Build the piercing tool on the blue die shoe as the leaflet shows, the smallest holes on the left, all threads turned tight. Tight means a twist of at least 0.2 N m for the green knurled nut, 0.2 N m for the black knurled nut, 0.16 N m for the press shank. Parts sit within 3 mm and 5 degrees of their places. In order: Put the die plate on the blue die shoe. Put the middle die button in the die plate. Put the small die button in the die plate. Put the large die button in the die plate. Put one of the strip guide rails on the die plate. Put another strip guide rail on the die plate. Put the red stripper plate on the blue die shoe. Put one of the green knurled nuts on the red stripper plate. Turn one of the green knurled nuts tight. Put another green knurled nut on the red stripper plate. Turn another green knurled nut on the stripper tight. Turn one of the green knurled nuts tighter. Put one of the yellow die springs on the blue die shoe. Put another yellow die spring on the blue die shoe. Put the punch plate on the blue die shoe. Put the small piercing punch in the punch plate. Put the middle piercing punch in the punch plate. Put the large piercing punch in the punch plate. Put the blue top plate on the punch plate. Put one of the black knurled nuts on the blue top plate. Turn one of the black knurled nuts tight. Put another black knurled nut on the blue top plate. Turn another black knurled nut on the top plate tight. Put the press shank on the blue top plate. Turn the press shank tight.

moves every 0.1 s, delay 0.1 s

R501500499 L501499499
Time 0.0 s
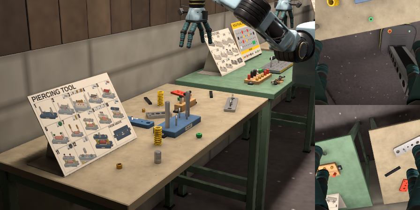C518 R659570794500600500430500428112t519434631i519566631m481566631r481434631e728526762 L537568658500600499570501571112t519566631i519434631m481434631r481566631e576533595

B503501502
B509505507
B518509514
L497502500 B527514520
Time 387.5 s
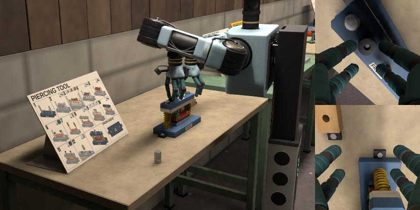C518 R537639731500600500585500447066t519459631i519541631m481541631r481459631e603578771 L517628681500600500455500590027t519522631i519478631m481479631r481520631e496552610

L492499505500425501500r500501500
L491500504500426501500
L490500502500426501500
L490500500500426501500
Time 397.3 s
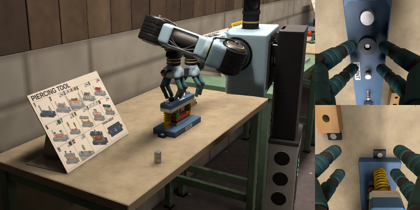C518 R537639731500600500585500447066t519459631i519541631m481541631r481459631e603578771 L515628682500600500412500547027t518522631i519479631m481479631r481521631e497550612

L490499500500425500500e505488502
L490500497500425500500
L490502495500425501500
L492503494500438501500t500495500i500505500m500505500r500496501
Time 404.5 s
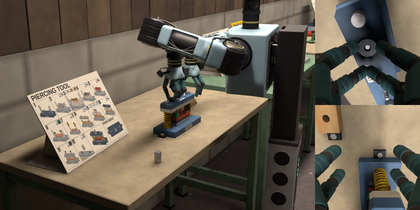C518 R537639731500600500585500447066t519459631i519541631m481541631r481459631e603578771 L517630681500600500439500579017t519517630i519483631m481495626r481505626e496552611

L501499497500513500500
L502499495500525500500
L503499494500535500500
L502499493501539500500e498501494
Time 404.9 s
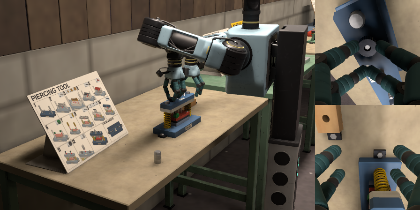C518 R537639731500600500585500447066t519459631i519541631m481541631r481459631e603578771 L517630681500600500448500585017t519517630i519483631m481495626r481505626e496552610

L502499492501540500500
L501499492501539500500
L501499494500528500500
hold
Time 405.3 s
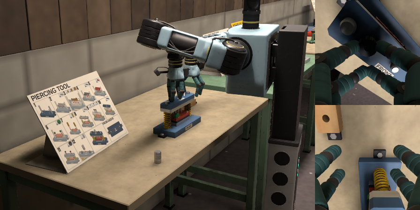C518 R537639731500600500585500447066t519459631i519541631m481541631r481459631e603578771 L517630679500600500488500599017t519517630i519483631m481495626r481505626e495553609

hold
hold
hold
hold
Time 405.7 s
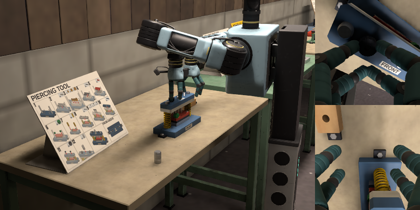C518 R537639731500600500585500447066t519459631i519541631m481541631r481459631e603578771 L518630678501600500501500600017t520517630i519483631m481495626r481505626e495554608

L500499497501512500500
L499499495501522500500
L499499494501531500500
L499499494500532500500
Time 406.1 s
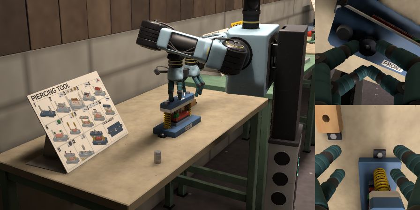C518 R537639731500600500585500447066t519459631i519541631m481541631r481459631e603578771 L517630678501600500515499599017t520517630i519483631m481495626r481505626e495554607

L499499495500525500500i501539475
hold
hold
hold
